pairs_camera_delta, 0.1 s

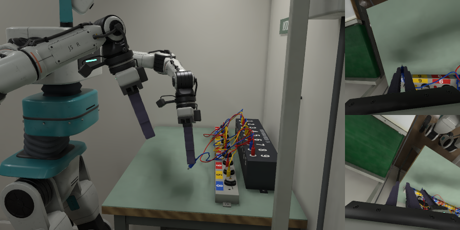R -61 41 808, 33 90 29, -22 -22 95, 22. L 60 145 1034, 9 99 -6, 14 4 99, 11. Base. Camera 1251, 1 -97 -22

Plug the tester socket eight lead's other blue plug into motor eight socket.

R: position x=+0 y=+0 z=+0 | L: position x=+38 y=+4 z=-24 rotation rx=+0.3 ry=+5.8 rz=-13.1 grip=-11 | base forward=+0 left=+0 turn_left=+0.0
